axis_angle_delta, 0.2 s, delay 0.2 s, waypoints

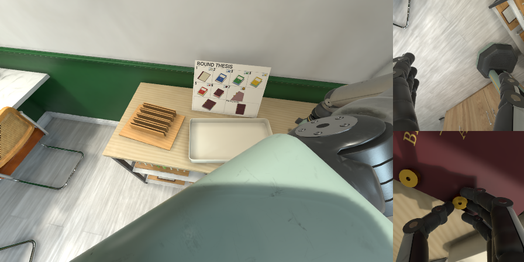R 171 -722 829, 0 0 -100, -48 88 0, 18, tips 0 -16 144, 23 12 145, 0 20 146, -23 11 145. L 388 578 1132, 0 0 -100, 0 -100 0, 126, tips 0 76 145, 23 -74 147, 0 -74 147, -23 -74 147. Base. Head -32 58. Camera 111 -36 1554, 45 -28 -85, -52 -85 0

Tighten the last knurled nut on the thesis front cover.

right position: -0.1 -0.6 -0.2; rotation: 0.00 0.00 -1.00 51.8; gripper: 0.1; thumb: 0.0 2.1 -1.0; index: 0.0 -0.8 -0.3; middle: 0.0 -2.2 -0.7; ring: 0.0 -0.8 -0.3
left position: 0.0 0.0 0.0
base: 0.0 0.0 0.0
head: 0.1 0.0
